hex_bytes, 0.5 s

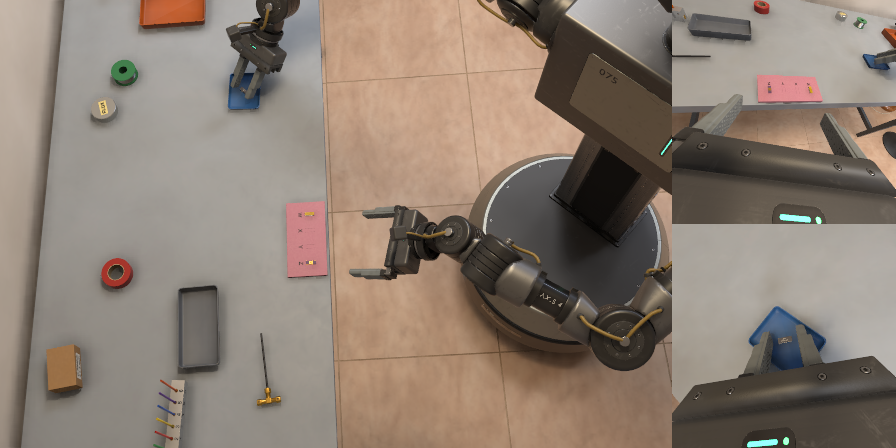R -294 1498 903, -45 74 -50, -74 0 67, 34. L -34 1426 511, -83 53 18, 22 0 98, 110. Camera 1521, -6 93 36, 100 6 0

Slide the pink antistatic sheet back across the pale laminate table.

8BC7F972C800800800B3E800800800800800800012
